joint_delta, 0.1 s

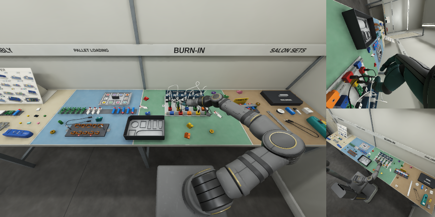R joints 73 64 76 100 -4 38 -117, 547 -4 145, 56 19 -81, -1 98 22, 10, tips 15 24 91, 14 55 92, 5 37 62. Torso joints 549. Base. Head 0 48. Camera 18 158 699, 67 0 -74, 0 -100 0

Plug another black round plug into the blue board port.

R486455476460535541599501t500500500i500499499m500500499 B500500500
